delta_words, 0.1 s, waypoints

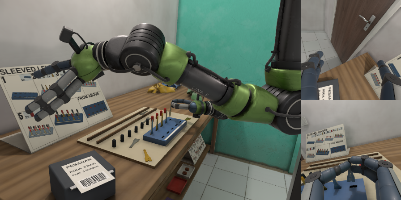R 106 261 894, -91 2 41, 41 14 90, 0, tips 0 -9 129, 12 7 131, -12 6 132. L -228 103 422, -84 50 -19, -39 -32 86, 126, tips 0 75 145, 12 -74 147, -12 -74 147. Base. Camera 364, 1 27 96, 100 -4 0

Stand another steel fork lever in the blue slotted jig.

R right 2 down 8 near 1 cw 1 tipright 1t500505497i500496498m500497498 L right 0 tipaway 0i500500500 B500500500
